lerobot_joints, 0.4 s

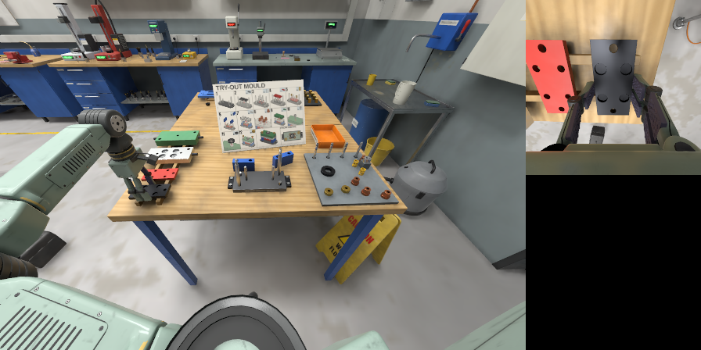R joints -64 100 85 82 80 96 86, 762 216 42, 0 0 -100, -96 27 0, 58. Torso joints 618. Base. Camera 235 -27 494, 69 -24 -68, -33 -94 0
{"j1.pos": -63.9, "j2.pos": 100.3, "j3.pos": 85.1, "j4.pos": 82.4, "j5.pos": 80.5, "j6.pos": 96.2, "j7.pos": 85.9, "grip.pos": 48, "t1.pos": 618.3, "forward.pos": 0.0, "left.pos": 0.0, "turn_left.pos": 0.0}

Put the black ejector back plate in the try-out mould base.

{"j1.pos": -65.9, "j2.pos": 105.8, "j3.pos": 79.6, "j4.pos": 89.6, "j5.pos": 74.2, "j6.pos": 100.2, "j7.pos": 74.8, "grip.pos": 40, "t1.pos": 618.6, "forward.pos": 0.1, "left.pos": 0.0, "turn_left.pos": 0.0}
